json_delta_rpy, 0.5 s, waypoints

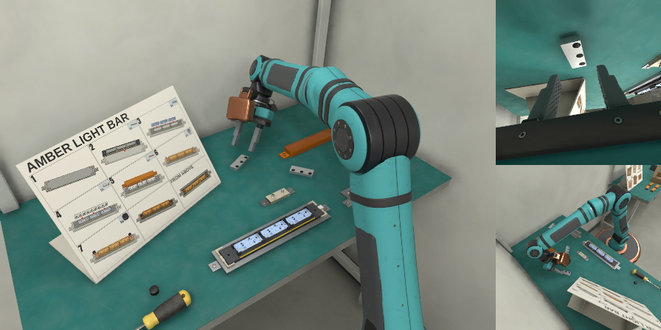R 776 -156 59, -23 57 -79, -93 -37 0, 48. Camera 26 399 732, 62 -47 -63, -61 -79 -1

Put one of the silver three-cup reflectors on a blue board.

{"arm": {"position": {"x": -5.3, "y": 18.2, "z": -28.1}}}
